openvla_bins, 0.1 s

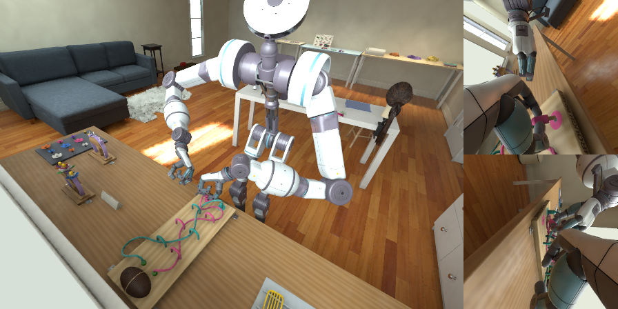R -283 138 1069, -50 83 -23, 82 37 -44, 18, tips 24 31 133, 25 85 135, 9 54 93. L -122 206 1005, -30 92 26, 88 37 -30, 2, tips 24 -41 133, 27 -72 136, 9 -54 81. Base. Camera 813, 5 -81 -59

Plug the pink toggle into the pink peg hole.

128 128 128 128 128 128 40 128 128 128 128 128 128 128 128 128 128 126 128 113 121 138 0 128 128 128 128 128 128 128 127 127 128 128 128
